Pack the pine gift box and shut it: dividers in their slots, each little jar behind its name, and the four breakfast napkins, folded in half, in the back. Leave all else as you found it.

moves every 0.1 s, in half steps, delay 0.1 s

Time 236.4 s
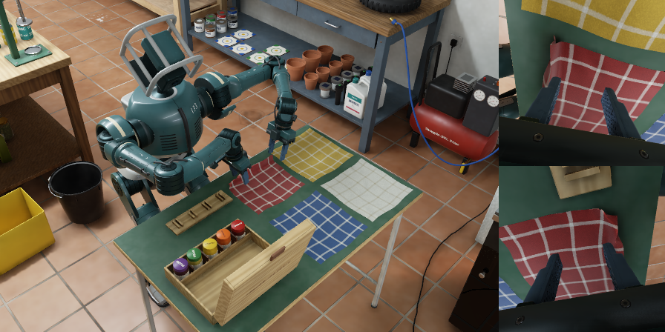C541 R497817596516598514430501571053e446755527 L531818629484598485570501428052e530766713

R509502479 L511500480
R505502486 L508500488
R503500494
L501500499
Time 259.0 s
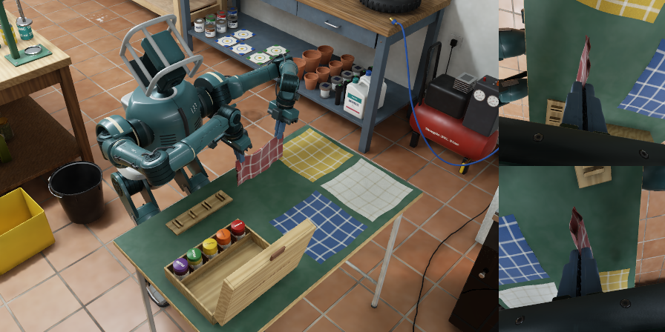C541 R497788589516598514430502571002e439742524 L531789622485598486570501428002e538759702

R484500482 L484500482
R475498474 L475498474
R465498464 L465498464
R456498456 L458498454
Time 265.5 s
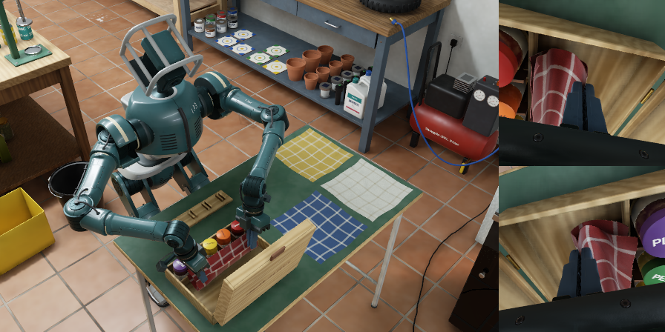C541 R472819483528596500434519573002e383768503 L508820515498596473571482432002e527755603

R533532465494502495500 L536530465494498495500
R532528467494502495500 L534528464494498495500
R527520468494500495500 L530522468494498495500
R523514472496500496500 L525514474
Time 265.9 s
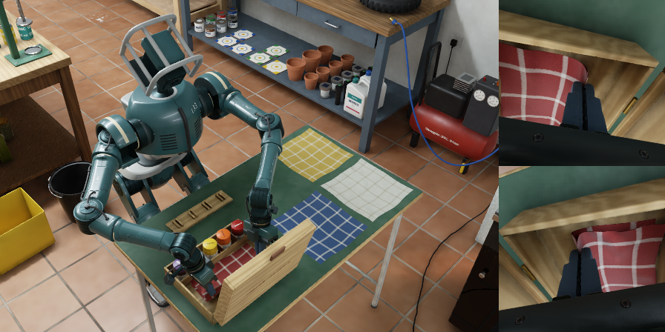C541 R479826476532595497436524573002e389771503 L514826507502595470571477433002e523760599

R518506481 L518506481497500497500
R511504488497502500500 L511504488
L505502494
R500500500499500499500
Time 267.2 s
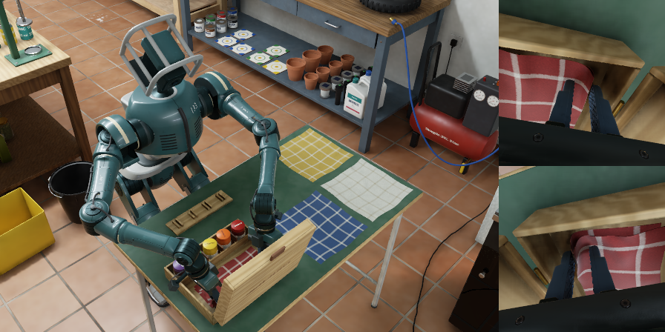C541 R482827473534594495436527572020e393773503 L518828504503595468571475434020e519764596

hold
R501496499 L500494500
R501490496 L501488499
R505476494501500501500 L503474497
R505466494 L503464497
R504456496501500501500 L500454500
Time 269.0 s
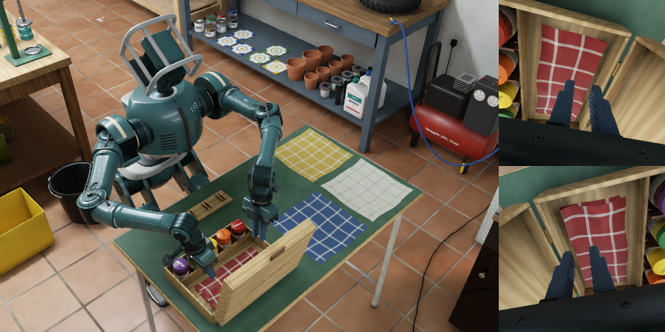C541 R478802477525597504432515572020e395760503 L512802510496597475571486431020e521750599

hold
R496498507501500501532 L496498507501500501532
R492496517 L491496519
R484492534501500501500 L484492534500500503500
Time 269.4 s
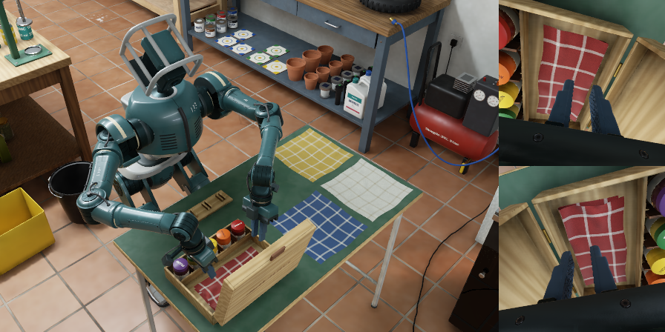C541 R477801478525597504432514572027e395760503 L511802511495597476571487431026e521750599

R479488552503498503500 L477490550502500504500
R472484570504498504500 L471484569504502504500
R467482584506498505500 L464484584506502505500
R466482594506500505500 L466484594506502505500
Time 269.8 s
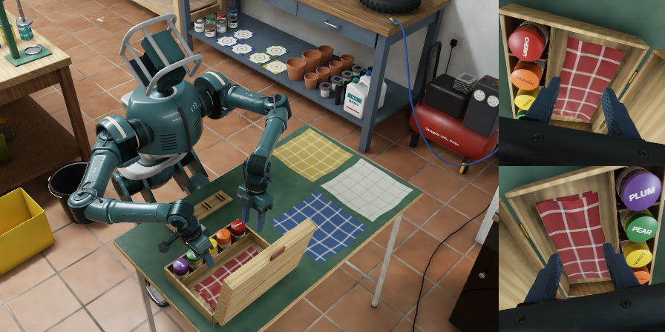C541 R472799490523597506432511572052e389760503 L506800523493597478571489430052e529746607

R472484600506500505500 L472486600507502507500
R484488604507500504500 L483488602506504505500
R494492605507500504500 L492492605506504505500e539484578
R506494605504502504500 L503496605504504504500
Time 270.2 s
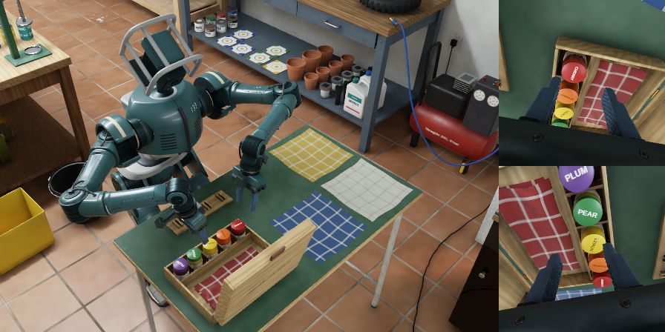C541 R468796510520598509432507573052e383759504 L501797544489598481570494428052e538742621

R513498606503502503500 L511498604504504504500
R520500604503502503500 L518500603504506504500
R524502603506502503500 L521502603
R525502601504504501500e560482504 L524504600504504501500
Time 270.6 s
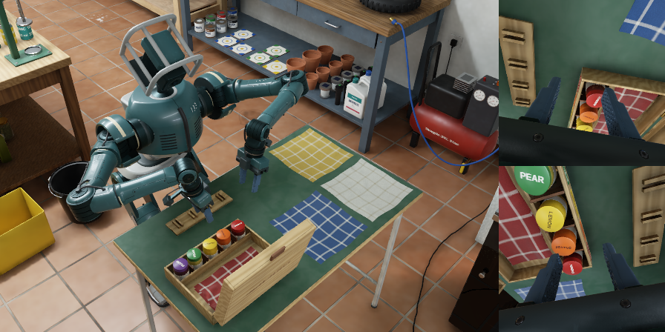C541 R470796532518598511433504574052e388758503 L504797565486598483568497426052e545741639

R527502600503504503500 L527504600504504501500
R531504598 L532506600504506501500
R537506595503502503500 L538508597e502520606
R545508592503504500500 L544510594501504501500e493524609
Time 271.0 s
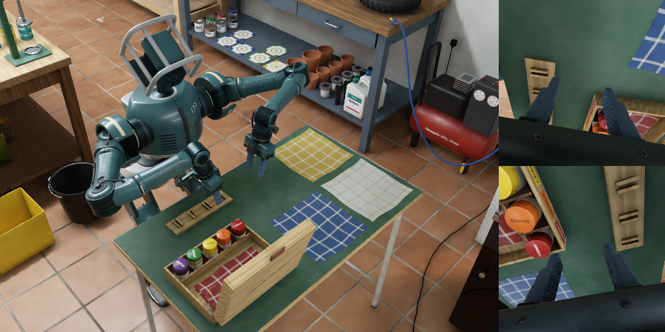C541 R476797552517598512434502575052e402754504 L510798586484598486565499424052e549745660

R551510589503504500500 L549510591501504501500
R556514586 L556514586503504500500
R560514582500502500500 L562516580503504500500
R564516577500504500500 L564516577501504501500
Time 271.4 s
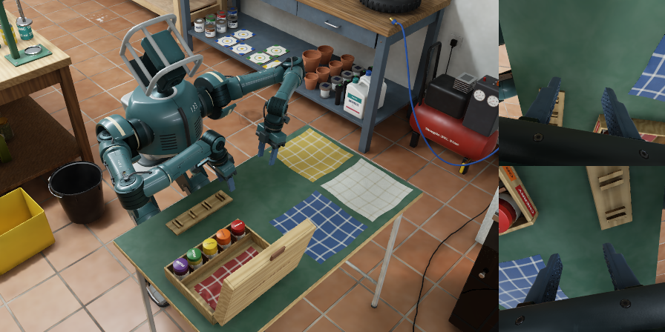C541 R487799571516598512436501577052e421753510 L521800604484598486563500423052e547752683

R569516576 L566516576501504501500
R570516574501504499500 L569518576501504499500
R569516573 L569518576
R566516573500504500500 L566516573501502499500
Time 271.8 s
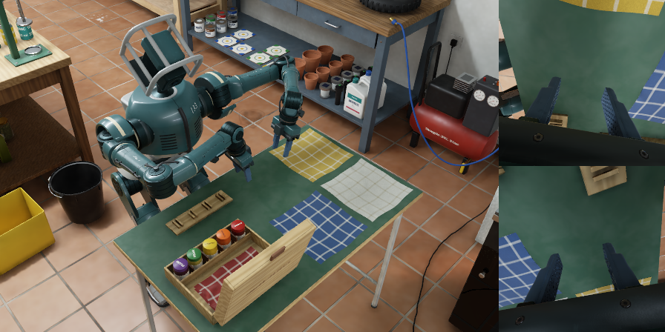C541 R501803587517598512438501579052e440753522 L535804620483598487561500421052e540760700

R563516570 L563516570501504499500
R555514561500502497500 L555514561
R545510548500502497500 L544512550500502500500
R531506532 L529506533
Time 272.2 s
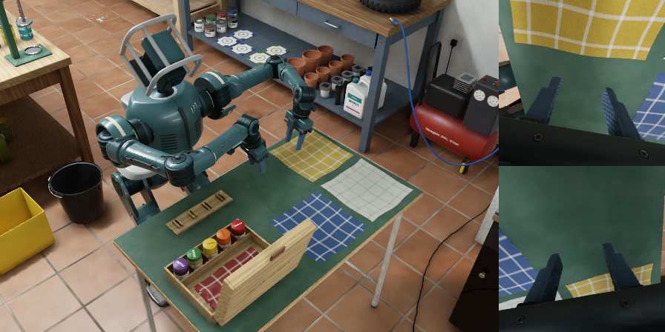C541 R514806601517598512440501580052e453754536 L547807634483598487559500420052e532764711

R519504518 L518504519
R509502508 L509502508
hold
hold
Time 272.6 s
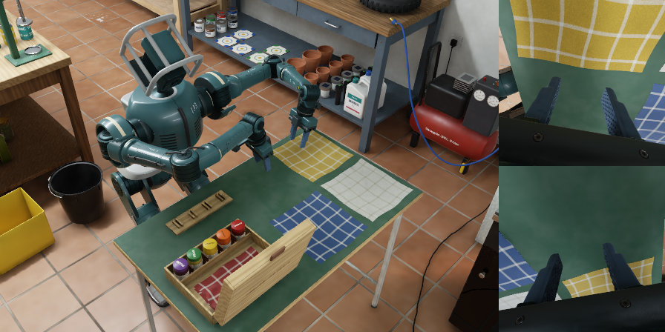C541 R517806605517598511440501580052e457755542 L551808638483598487559500419052e530765713

hold
B500501500
B500505500
B500511500
B500517500
B500522500
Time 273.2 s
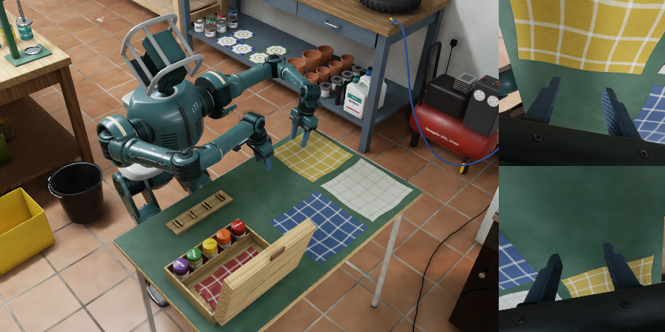C541 R518806606517598512440501580052e458755543 L552808639483598488559500419052e531765714

B500527500
B500531500
B500534500
B500536500
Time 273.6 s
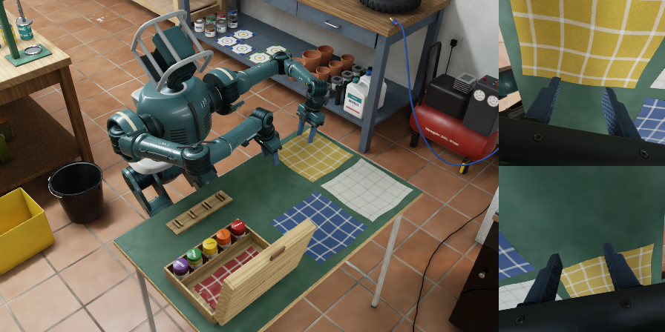C541 R526806613517598512440501580052e466755550 L560808646483598488559500419052e539765722

B500537499
B500537499
B500537500
B500535500
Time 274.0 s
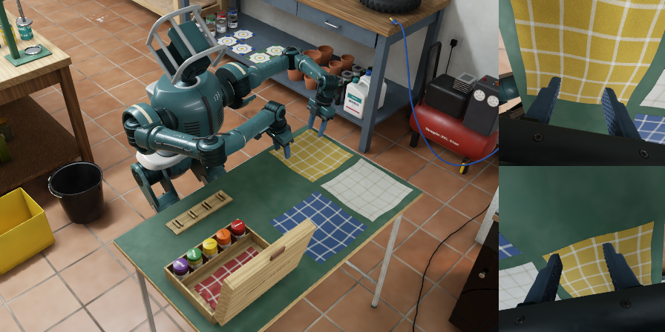C541 R537806624517598512440501580052e477755561 L571808657483598488559500419052e550765732

B500533500
B500529500
B500525500
B500519500
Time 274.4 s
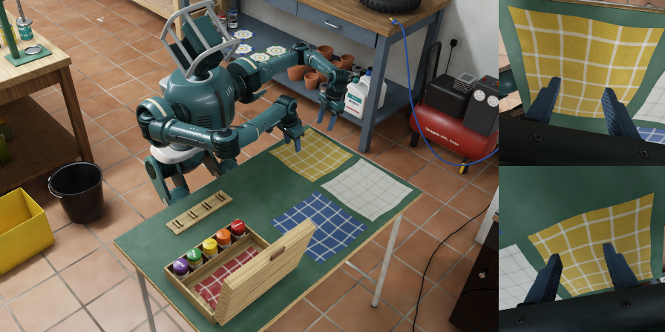C541 R548806633517598512440501580052e487755570 L581808666483598487559500419052e560765742

B500514500
B500508500
hold
hold
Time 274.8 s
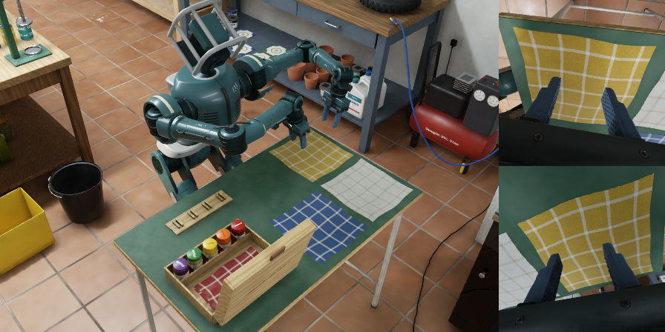C541 R552806638517598511440501580052e492755575 L586808671483598487559500419052e565765746

R499504499 L499504499
R500510500 L500510500
R499520501 L500520500
R496528502 L499528499
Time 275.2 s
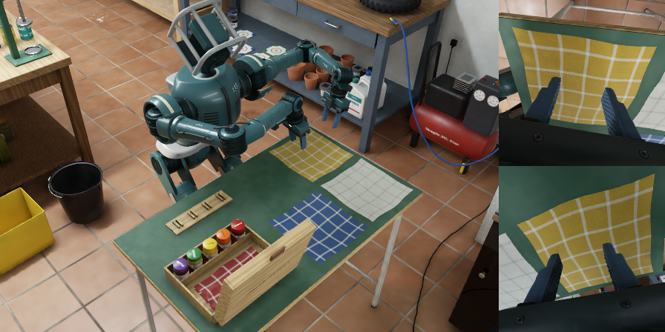C541 R552807637517598511440501580052e492755574 L586809671483598488559500419052e565765746

R496538502 L499538499
R494546500 L500546497
R494552500 L500550497
R494552500 L500550497
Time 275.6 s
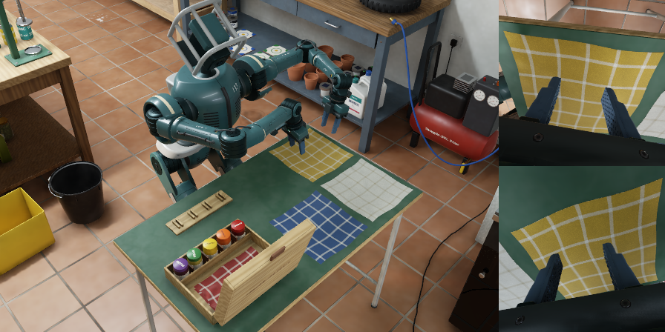C541 R551815638517598512440501580052e492759574 L586816670482598488559500419052e565766746

R494552500 L499550499
R494550500 L499550499
R497544500 L500542500
R500534500 L501532499
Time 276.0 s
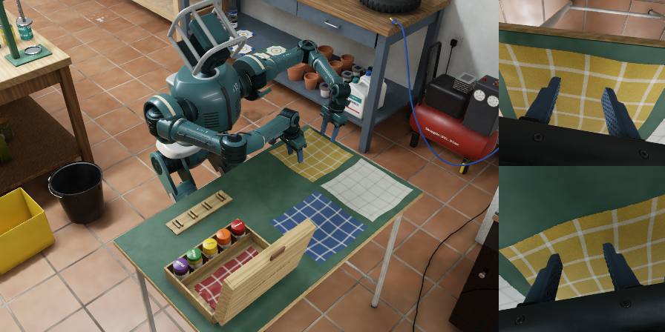C541 R550826638517598512440501580052e492764574 L586827670482598488559500419052e565766746

R500524500 L500522500
R500514500 L500514500
hold
R500502500 L500502500
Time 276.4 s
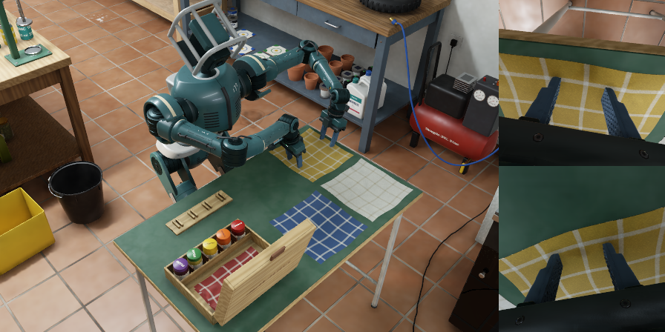C541 R550831638517598512440501580052e492767574 L586832670483598488559500419052e566766745

hold
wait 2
R500502500 L500504500
R500504500 L500506500
R500506500 L500508500
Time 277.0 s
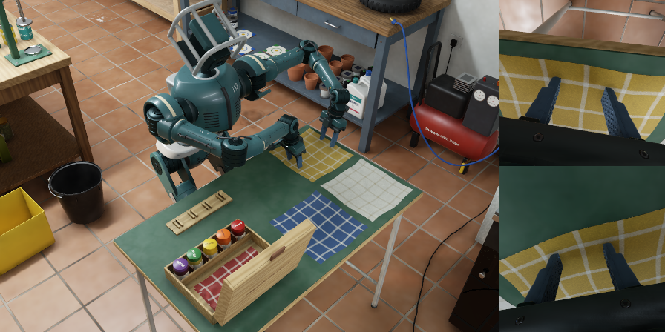C541 R550832638517598512440501580052e492767574 L586833670483598488559500419052e566766745

R500506500 L500506500
R500506500 L500506500
L500508500
R500504500
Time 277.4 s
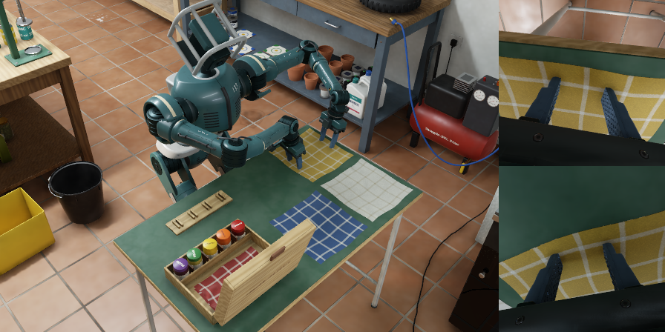C541 R550833638518598512440501580052e492768574 L586834670483598488559500419052e566766745

R500506500
L500506500
L500506500500500500500
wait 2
R500506500500500500494 L500506500500500500494
hold
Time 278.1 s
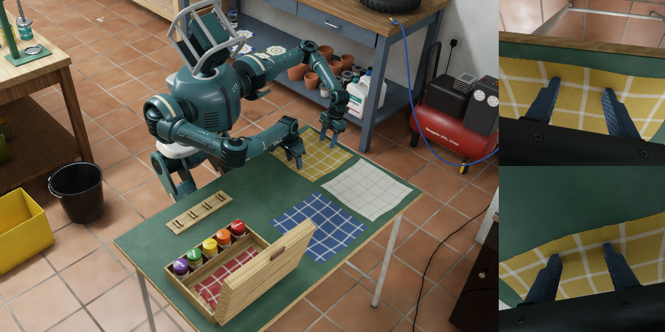C541 R550833638518598512440501580052e492768574 L586834670483598488559500419052e566766745

R500504500
hold
R500506500501500501495 L500506500500500500494
hold
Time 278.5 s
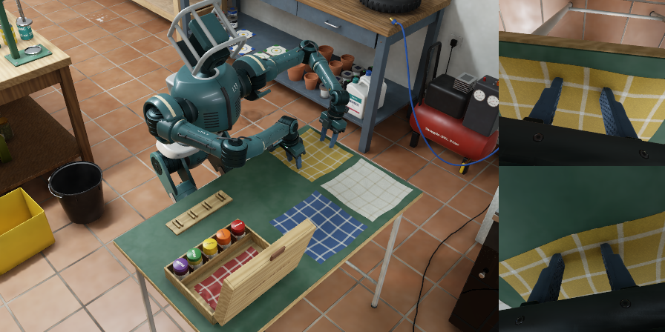C541 R550833638518598512440502580043e492768574 L586834670483598488559501419043e566766745

hold
hold
R500506500499500501494 L500506500500500500494
hold
L500508500
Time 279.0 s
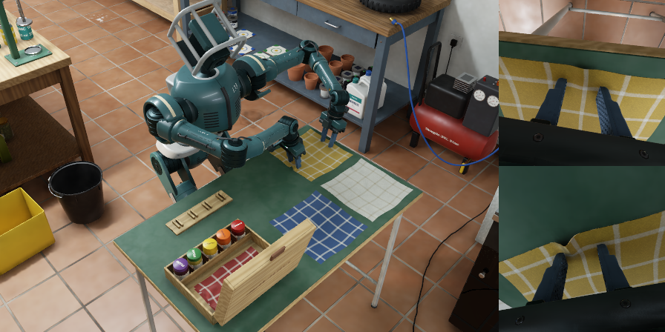C541 R550833638518598512440502580037e492768574 L586834670483598488559501419037e566766745

R500504500
R500504500501500501495 L500506500499500501494
R500506500
hold
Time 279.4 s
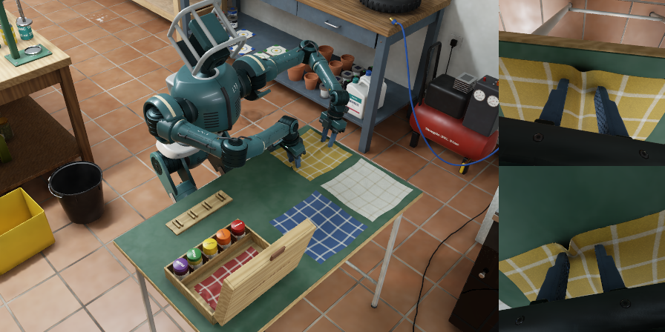C541 R550833638518598512440501580033e492768574 L586834670483598488559500419033e566766745

R500506500500500500500
R500506500500500500495 L500506500500500500495
L500508500
hold
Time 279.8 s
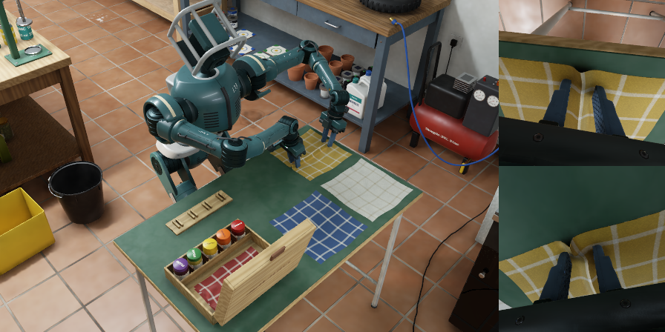C541 R550833638518598512440501580028e492768574 L586834670483598488559500419029e566766745

L501506501
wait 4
R500506500500500500494 L500508500500500500494
hold
hold
L501506501
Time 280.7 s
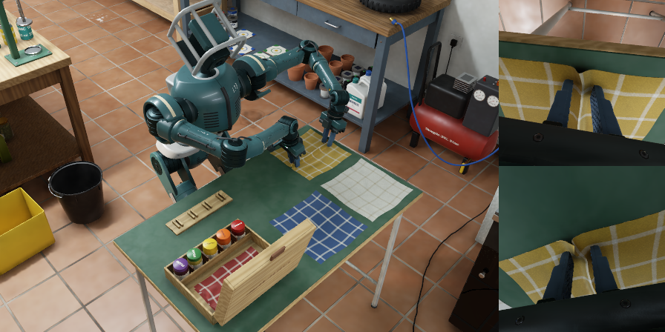C541 R550833638518598512440502580023e492768574 L586834670483598488559500419024e566766745

R500506500499500501494 L501506501500500500494
hold
L500508500
hold
R501506499501500501496 L500506500500500500495
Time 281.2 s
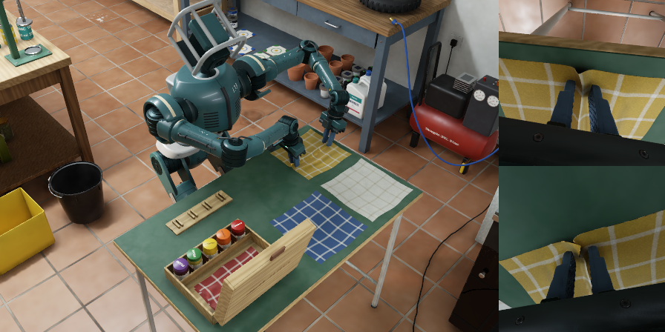C541 R550833638518598511440502580018e492768574 L586834670483598488559500419019e566766745

hold
hold
L500508500
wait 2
R500502497 L500504500
R500500497499502499493 L500502500499500501493
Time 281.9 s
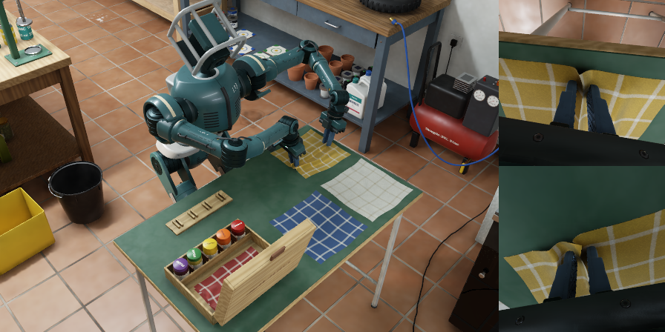C541 R550833638517598512440501580015e492768574 L586834670484598488559500419015e566766745

R501498499499502499493 L500502500500500500493
R500498500500500500494 L500502500500500500495
R500500500
R500502500500500500495
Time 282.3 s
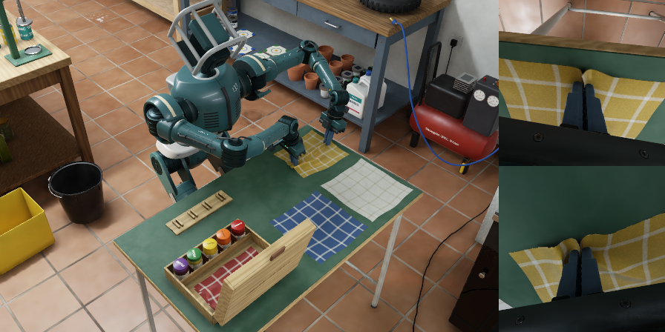C541 R550832638518598512440501580003e492768574 L586834670483598488559500419002e566766745

hold
hold
hold
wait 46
R501496499 L500496503500498500500
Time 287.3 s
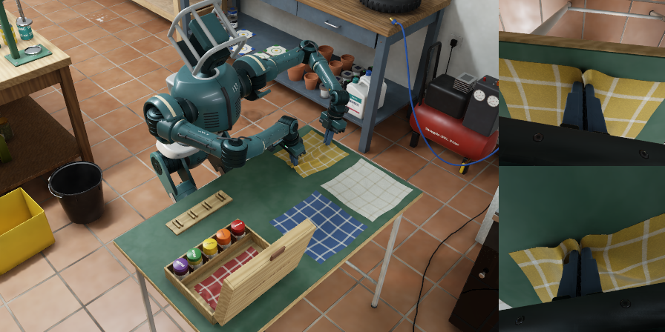C541 R550833638518598512440501580002e492768574 L586834670483598488559500419002e566766745

R501490499499498501500 L500490503
R503480497499496501500 L499480501500496500500
R503470497499494501500 L499470501500494500500
R501458496500494500500 L497458503500494500500
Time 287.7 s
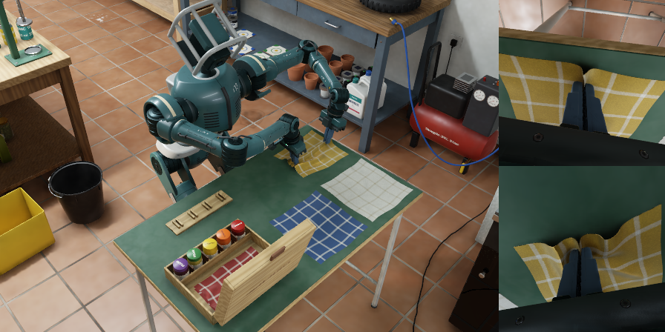C541 R550830638517598512439501579002e492767574 L585831670483598487560500420002e565766746

R503446497500494500500 L497448503500492500500
R503436497500492500500 L499438501501492501500
R503428497499492501500 L500430500501492501500
R501424499499492501500 L500424500500492500500
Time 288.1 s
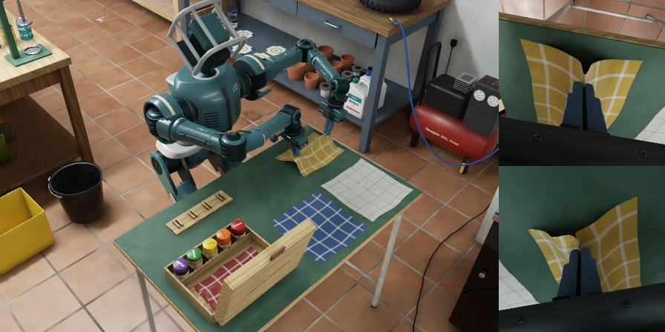C541 R551818637516598513435501576002e492762573 L585819671484598487565500424002e564766748

R499422499500492500500 L499422499500492500500
R494422495500492500500 L494424495500494500500
R488424486500494500500 L488426486500496500500
R478432477 L480432478500496500500
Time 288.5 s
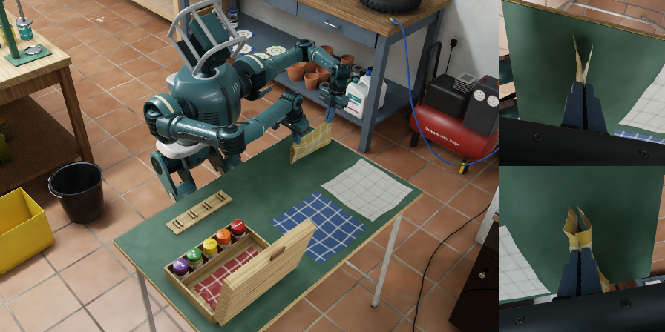C541 R550802636515598513431501572002e491754573 L584803670485598485569500427002e564765747

R469440468501498501500 L471440470
R461450460 L461450460
R455460455 L456460453
R450474448 L450474448
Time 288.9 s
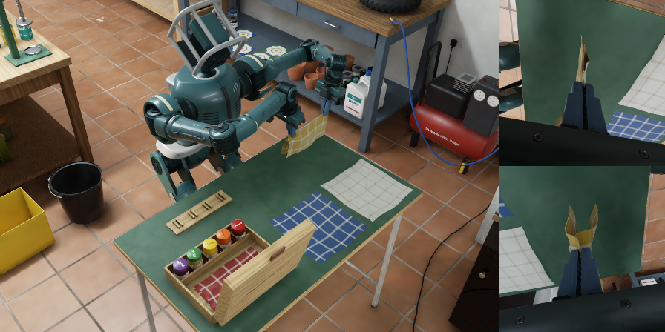C541 R543790629515598514430501571002e486748567 L577791663485598485570500428002e569763742

R447484445 L447484445
R446494444 L449492443e527472451
R446498444 L449498443e525472453
R446500444 L449500443500500500500
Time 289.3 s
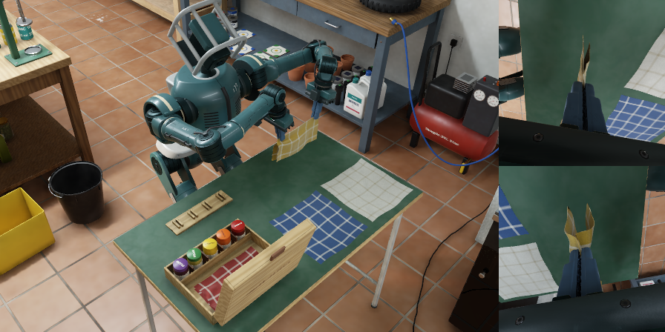C541 R532787618515598514430501571002e475747556 L566788651485598486570500428002e575758732

R446500444 L446500444
R446500444 L446500444
R446500444 L447500442
R446500444 L447500442
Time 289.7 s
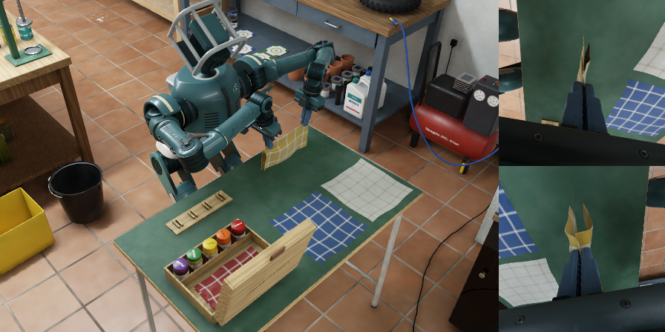C541 R521787606515598514430501571002e462749547 L555788640485598486570500428002e581753720

R447500442 L447500442
R446500444 L447500442
R445500442 L447500442
R446500444 L449500443e501472421
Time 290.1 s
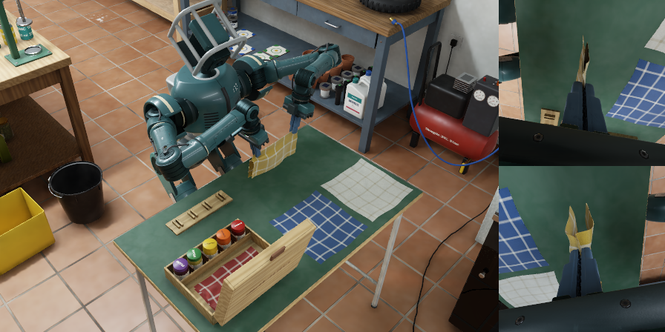C541 R510787594515598514430501571002e447752540 L544788627485598486570500428002e584748704

R447500442 L450500442e496472422
R447500442 L450500442
R447500442 L449500441
R446500441 L449500441
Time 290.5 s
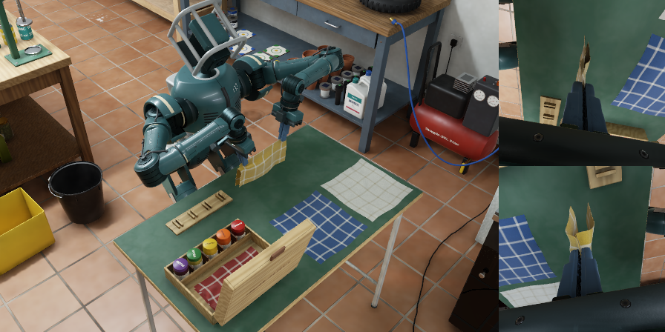C541 R499787582515598514430501571002e431755537 L533788616485598486570500428002e584743688

R447502442e421508502 L450502439
R449502441 L450502439
R449502441497500500500 L452504441
R449504441 L453504442
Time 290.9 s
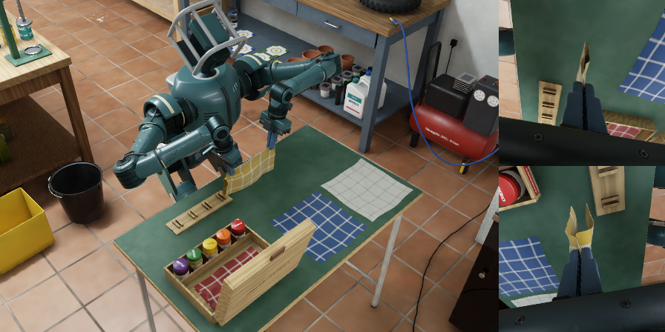C541 R488787570515598514430500571002e414757537 L522788603485598486570500428002e580740671

R449504443 L453502442
R455502449 L457502446e466490440
R462500456 L463504454e469490451
R471500464 L473502464
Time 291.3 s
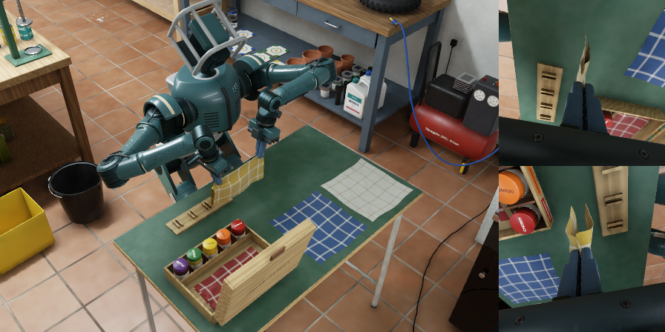C541 R478787558515598514430501571002e401760540 L512789592485598486570501428002e573738656

R475502471 L479500469
R482502481 L487500479
R490500488 L493500487
hold
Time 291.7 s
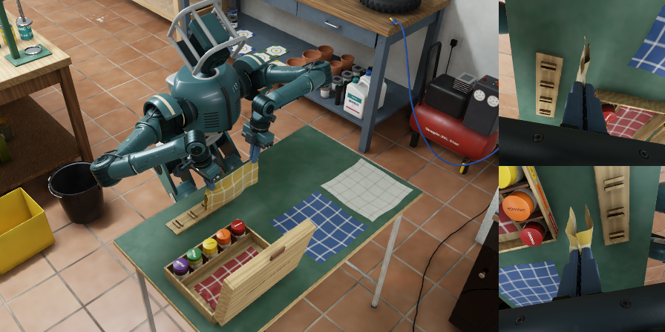C541 R473788553515598514430501571002e395761543 L507789587485598486570500428002e568737650

hold
hold
hold
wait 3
B500497500
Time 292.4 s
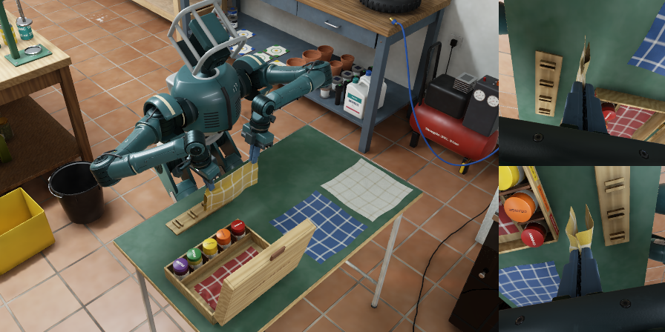C541 R473788553515598513430501571002e394761543 L507789586485598486570500428002e568737649

B500491500
B500485500
B500479500
B500475501
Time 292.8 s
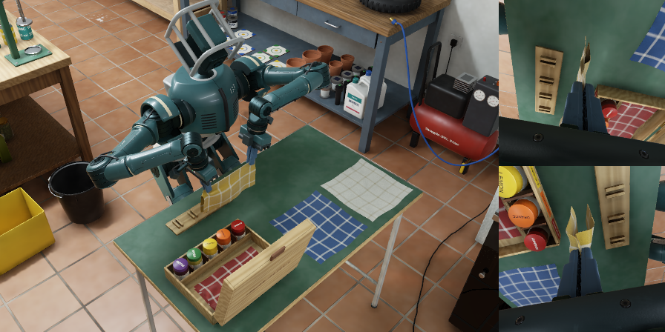C541 R470788550515598513430501571002e392761541 L504789584485598486570500428002e566737647

B500470501
B500467501
B500464500
B500463501
